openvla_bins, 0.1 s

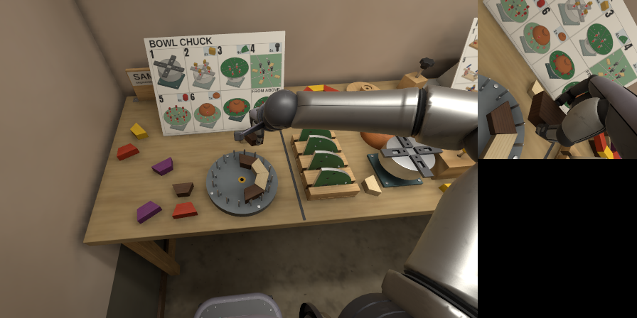R 47 -64 613, 0 58 81, -23 -79 56, 17, tips 13 18 104, 13 57 106, 5 38 53, -9 36 47. Base. Head -6 54. Camera 1446, 0 -58 -81

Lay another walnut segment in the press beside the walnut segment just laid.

117 136 131 129 122 120 5 128 128 128 128 128 128 128 128 128 128 128 128 128 128 128 128 128
